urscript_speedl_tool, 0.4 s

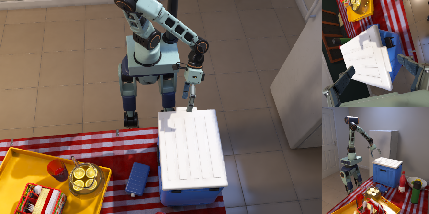R 142 1233 729, -13 80 -58, -6 58 81, 138. Camera 1602, 2 86 50, 100 -2 0

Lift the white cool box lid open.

speedl(in_tool([-0.002, -0.004, 0.122, 0.00, 0.00, 0.00]), a=5)
rq_move(33)
